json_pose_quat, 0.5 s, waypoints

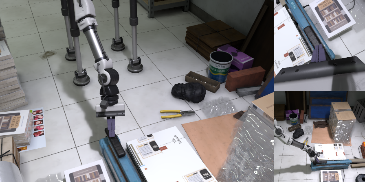R 729 -179 159, 49 -16 -85, -31 -95 0, 0. Camera 1505 -390 1010, -72 30 -62, 38 92 0
{"arm": {"position": [0.729, -0.179, 0.159], "rotation": [0.041, 0.951, -0.151, 0.266], "gripper": 0.000}}

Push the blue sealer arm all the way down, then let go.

{"arm": {"position": [0.730, -0.179, 0.169], "rotation": [0.042, 0.952, -0.151, 0.263], "gripper": 0.005}}
